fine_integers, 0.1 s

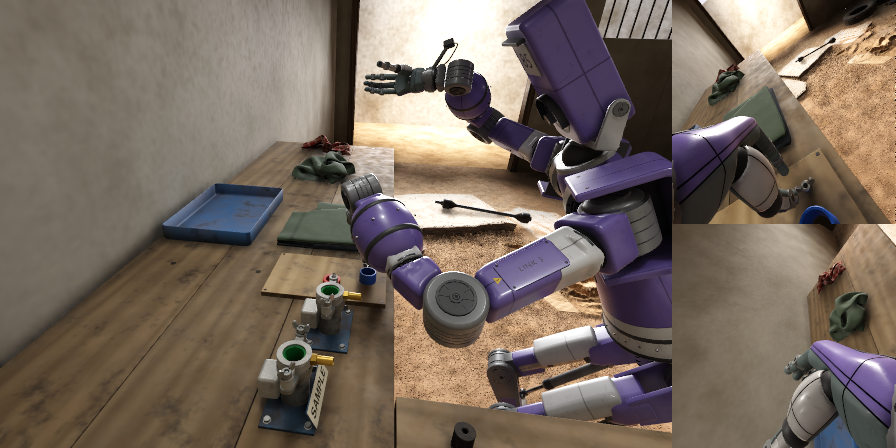R 609 -202 453, 89 44 15, 46 -80 -39, 96, tips 15 -12 123, 21 106 124, 4 106 125, -13 107 122. L 532 84 57, 0 0 -100, -23 97 0, 9, tips 15 -30 124, 15 -64 125, 6 -43 74, -10 -40 66. Base. Camera 343 879 520, 29 -86 -43, -94 -33 3
60939,-20247,45294,-17156,-464,-18126,9600,1492,-1202,12307,2112,10563,12425,394,10632,12533,-1256,10667,12163,53155,8416,5729,3586,-31193,54,916,1495,-2951,12401,1541,-6416,12487,599,-4317,7426,-986,-4019,6607,0,0,0

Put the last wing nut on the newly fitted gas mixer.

60939,-20245,45296,-17155,-465,-18126,9600,1492,-1200,12307,2112,10562,12425,393,10631,12533,-1256,10666,12164,53154,8423,4978,3586,-31197,-15,877,1511,-2892,12407,1508,-6350,12477,572,-4346,7385,-988,-4013,6543,1,1,0
